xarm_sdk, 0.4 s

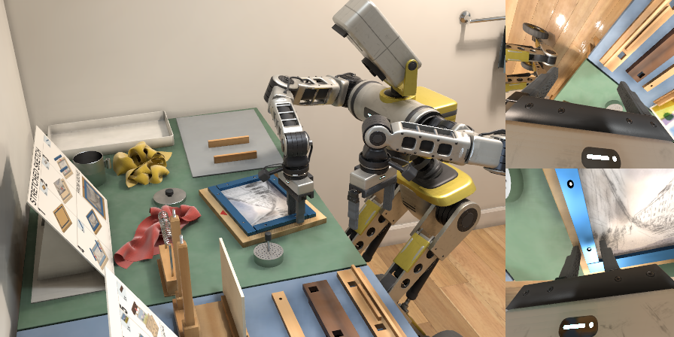R 445 101 34, -1 0 -100, -5 -100 0, 36. L 391 345 149, 1 -1 -100, 97 22 0, 110. Base. Camera 1193 1332 933, -40 -79 -47, -88 47 -3
right.set_servo_cartesian([444.8, 100.6, 34.2, -179.9, 0.4, -2.6])
right.set_gripper_position(276)
left.set_servo_cartesian([391.1, 345.5, 149.4, 179.8, 0.4, 102.8])
left.set_gripper_position(850)
base.move(0.0, 0.0, 0.0)

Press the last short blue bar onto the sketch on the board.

right.set_servo_cartesian([489.7, 97.1, 34.9, -180.0, 0.3, -2.6])
left.set_servo_cartesian([391.0, 345.7, 149.2, 179.7, 0.4, 102.8])
